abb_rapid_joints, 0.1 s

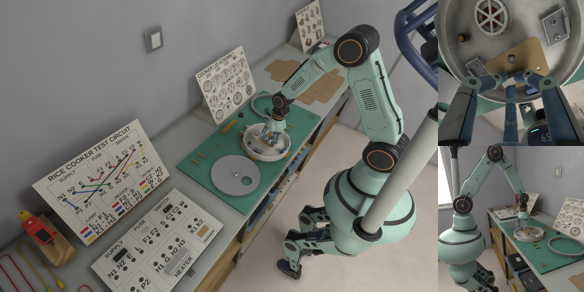R joints 5 26 121 4 25 140, 397 -29 73, 1 2 -100, -85 -52 -2, 13, tips 0 -15 146, 12 7 146, -13 7 146. Torso joints 283. Base. Camera 98 824 967, 39 -55 -74, -79 -62 4
MoveAbsJ [4.7,26.0,121.3,4.3,25.0,139.9], vmax, fine, tool0;
g_MoveTo 12.9;
Set_thumb [0.0,-14.5,146.2];
Set_index [11.9,6.9,145.7];
Set_middle [-13.2,7.3,146.0];
Set_torso [282.8];
Set_base [0.0,0.0,0.0];

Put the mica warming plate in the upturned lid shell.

MoveAbsJ [4.7,27.1,121.4,4.7,23.8,139.5], vmax, fine, tool0;
g_MoveTo 0.0;
Set_thumb [0.0,-8.2,143.3];
Set_index [6.8,3.8,142.7];
Set_middle [-6.9,1.3,142.1];
Set_base [0.0,0.1,0.0];
